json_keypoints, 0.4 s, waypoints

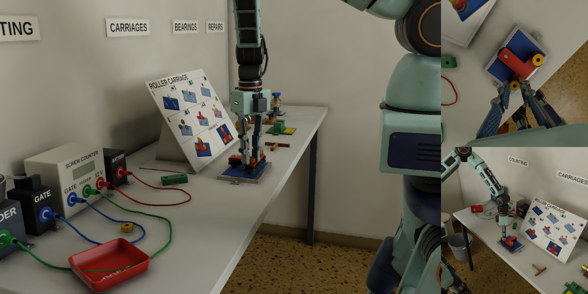R 425 -217 869, 0 0 -100, -57 -82 0, 24. Base. Camera 117 825 1206, 34 -90 -28, -94 -35 -3
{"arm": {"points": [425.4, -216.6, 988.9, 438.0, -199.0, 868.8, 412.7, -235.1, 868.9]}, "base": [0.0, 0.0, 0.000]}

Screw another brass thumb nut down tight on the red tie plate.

{"arm": {"points": [422.8, -217.9, 987.1, 438.8, -194.9, 866.6, 403.7, -244.0, 867.7]}, "base": [-0.7, 0.0, 0.000]}
